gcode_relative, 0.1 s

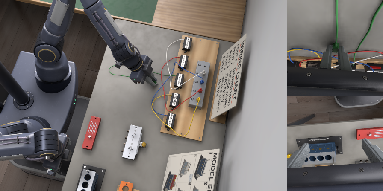R 272 -239 172, 0 0 -100, 0 100 0, 110. L 504 189 19, 57 -8 -82, 13 99 0, 12. Base. Camera 604 -426 1420, -8 36 -93, 97 23 0

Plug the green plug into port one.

T2 G91 G1 X4.0 Y3.2 Z13.4 A-3.3 B2.0 C3.5 S0.0
